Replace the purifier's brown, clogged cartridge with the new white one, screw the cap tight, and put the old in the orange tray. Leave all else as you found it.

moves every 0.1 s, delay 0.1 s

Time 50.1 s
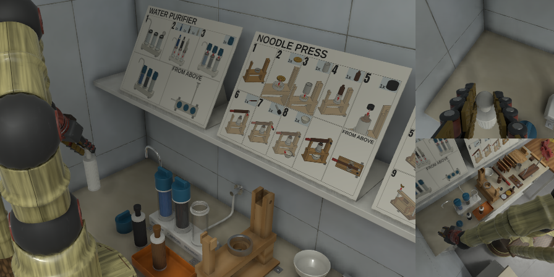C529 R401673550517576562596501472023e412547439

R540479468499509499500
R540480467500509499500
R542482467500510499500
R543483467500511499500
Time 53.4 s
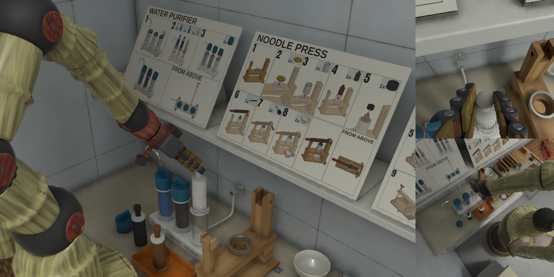C529 R488672513554577535555500416023e427546420

R499540499
R499538498
R499535498
R499527498
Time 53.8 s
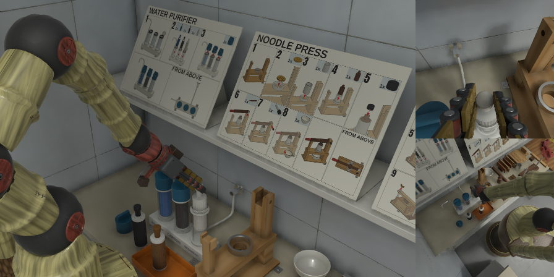C529 R488689514554577535555500416023e429558425

R499518498
R499510498
R499505498
hold
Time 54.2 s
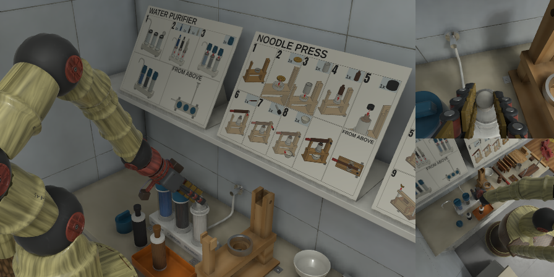C529 R488697513554576536555500417023e429563426

hold
R500500499500500500515
hold
hold
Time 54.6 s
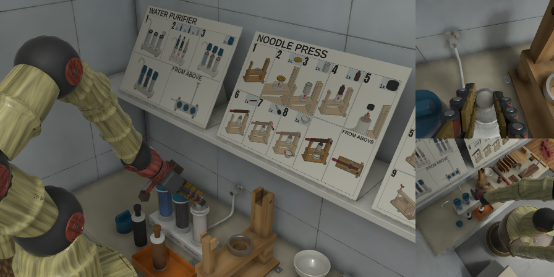C529 R488697513554576536555500417023e429563426

hold
hold
hold
R499499498
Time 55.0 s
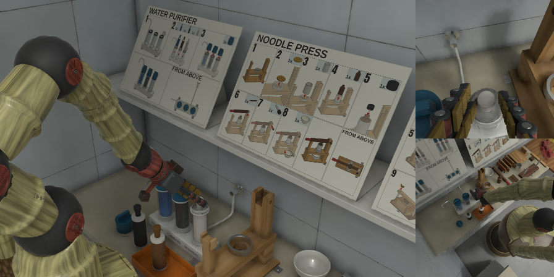C529 R488697514554576536555500417037e429563426

R498496497
R496493496
R493486494
R489480492500500501500
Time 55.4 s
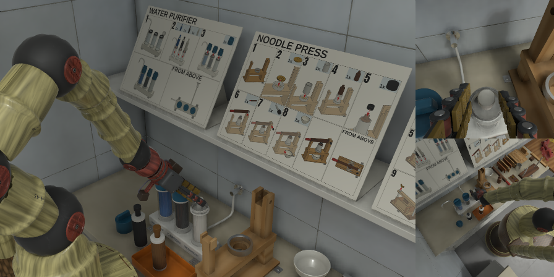C529 R487695513554576536555500417038e429562425

R483474492500499501500
R476473494499498502500
R468475499498497504500
R462479506497496505500
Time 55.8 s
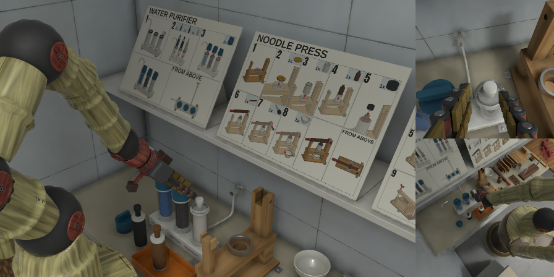C529 R477684510551578537557501418038e426552418

R458486514496495506500
R457493519496494506500
R457501523496493506500
R458507526495493506500
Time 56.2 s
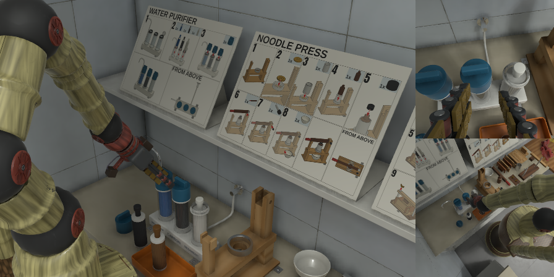C529 R460681518542583536564502423038e425545425

R459513527495494506500
R459518528496494506500
R461524526496495506500
R463526524496495506500
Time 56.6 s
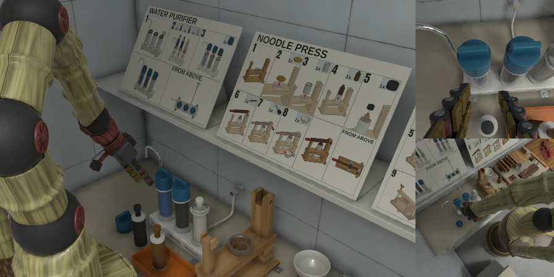C529 R443689530533589533569501428038e422546441

R465531521495496506500
R466535518495497505500
R469539513495498505500
R472540507496498505500
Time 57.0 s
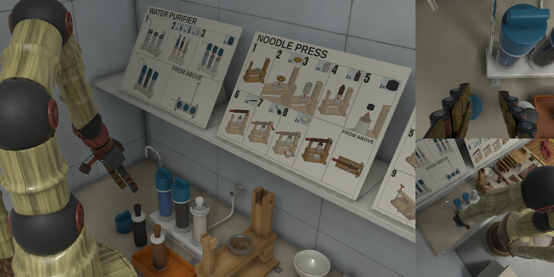C529 R430703538526593527572500430038e418554459

R476537502496499505500
R481531499497500504500
R488522498498500503500
R493513497
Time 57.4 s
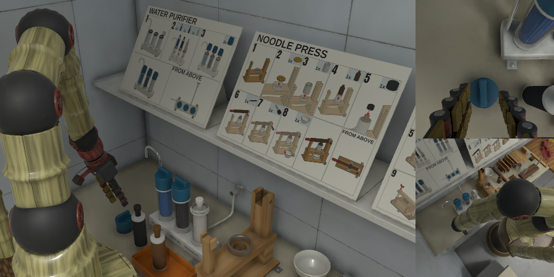C529 R422717539521595522572500430038e415562469

R497505497
hold
hold
hold
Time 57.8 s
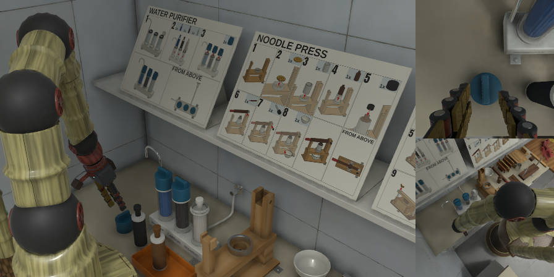C529 R421719538521595522572500431038e415563469

R500504500
R501509501499501500500
R503516501
R503520503
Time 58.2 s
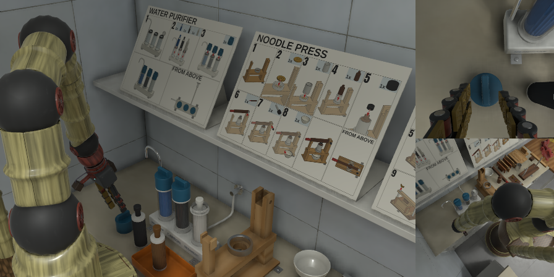C529 R422723539521596521571500430038e415566472

R503520502
R503515502
R502509500
R501504500
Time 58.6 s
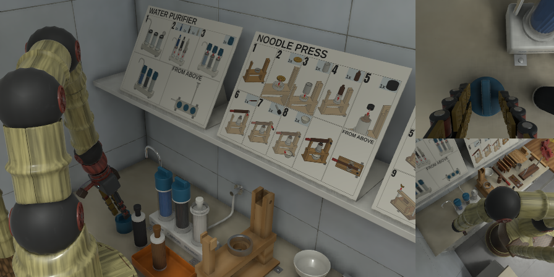C529 R423730541521596520571499430038e415572475

R500501499
hold
hold
R500498499500501501462
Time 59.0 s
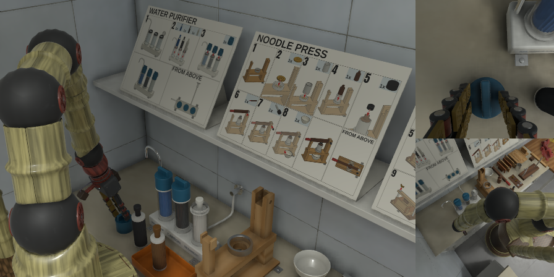C529 R423731541521596521571500430038e415573476

hold
R500498499500500500500
hold
hold
